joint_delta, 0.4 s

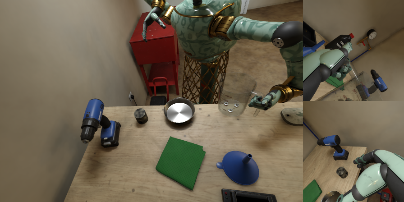R joints 150 38 88 137 94 71 -4, 316 -6 329, 38 79 -48, 74 -57 -35, 81, tips 13 -10 103, 18 89 104, 3 90 105. L joints 140 65 -64 92 -92 114 118, 268 408 186, 53 -82 22, -85 -52 9, 0, tips 45 -84 65, 19 -41 57, 4 -42 55. Torso joints 743. Camera 651 524 603, -25 -62 -75, -78 59 -22

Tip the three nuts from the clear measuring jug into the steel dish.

R500501500499501500498500 L502498500499498501508500t500500500i500500496m500499496
